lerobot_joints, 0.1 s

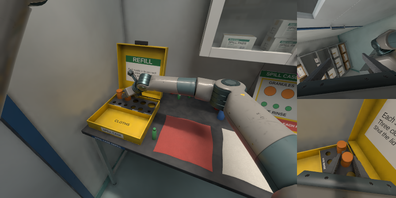R joints 87 13 -93 81 -122 46 42, 803 116 66, 58 47 -67, 63 -78 0, 49. L joints 127 -5 5 92 10 99 74, 49 291 666, -63 24 -73, 63 -39 -67, 128. Torso joints 574. Base. Head -2 36. Camera 143 -3 515, 81 -3 -59, -4 -100 0
{"right_j1.pos": 87.4, "right_j2.pos": 13.1, "right_j3.pos": -93.3, "right_j4.pos": 81.1, "right_j5.pos": -122.5, "right_j6.pos": 45.8, "right_j7.pos": 42.5, "right_grip.pos": 38, "left_j1.pos": 127.4, "left_j2.pos": -5.2, "left_j3.pos": 4.7, "left_j4.pos": 91.6, "left_j5.pos": 10.0, "left_j6.pos": 99.3, "left_j7.pos": 73.7, "left_grip.pos": 100, "t1.pos": 574.0, "forward.pos": 0.0, "left.pos": 0.0, "turn_left.pos": 0.0, "pan.pos": -2.1, "tilt.pos": 36.0}

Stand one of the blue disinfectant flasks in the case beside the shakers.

{"right_j1.pos": 87.7, "right_j2.pos": 13.3, "right_j3.pos": -93.1, "right_j4.pos": 81.5, "right_j5.pos": -122.3, "right_j6.pos": 46.1, "right_j7.pos": 42.6, "right_grip.pos": 44, "left_j1.pos": 127.4, "left_j2.pos": -5.3, "left_j3.pos": 4.7, "left_j4.pos": 91.6, "left_j5.pos": 10.0, "left_j6.pos": 99.3, "left_j7.pos": 73.7, "left_grip.pos": 100, "t1.pos": 574.0, "forward.pos": -0.1, "left.pos": 0.1, "turn_left.pos": 0.0, "pan.pos": -2.1, "tilt.pos": 36.0}
